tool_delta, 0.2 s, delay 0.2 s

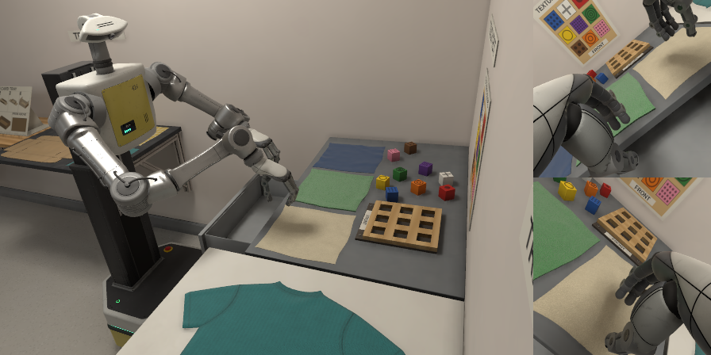R -28 647 1074, -1 100 0, 96 1 -28, 48, tips 13 19 134, 25 83 135, 6 82 135, -11 84 131. L -75 649 1317, 18 98 -10, -84 21 50, 39, tips 14 -23 134, 25 -78 135, 6 -78 135, -11 -79 131. Base. Camera 1528, -5 47 88, 99 11 0

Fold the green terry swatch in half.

R527493505500500500501t500499500i500500500m500499500r500500500 L471427520486501502500t500500499i501500499r500499501 B500500500
